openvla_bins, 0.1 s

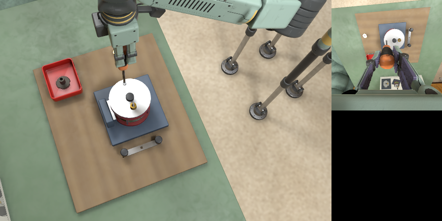R -93 -129 749, -7 32 95, 30 91 -29, 31. Base. Camera 1752, 7 -32 -95

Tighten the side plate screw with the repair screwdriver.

128 128 128 131 114 87 1 128 128 128
